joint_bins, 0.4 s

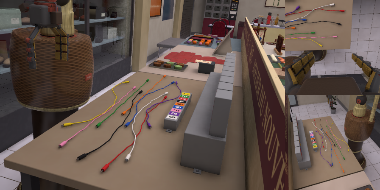R joints 58 13 25 105 0 37 -58, 298 -428 268, 0 0 -100, 0 -100 0, 132. Torso joints 348. Base. Camera 839 -1136 486, -28 90 -34, 94 32 7

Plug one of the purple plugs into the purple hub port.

128 128 128 128 128 128 128 255 128 128 128 128
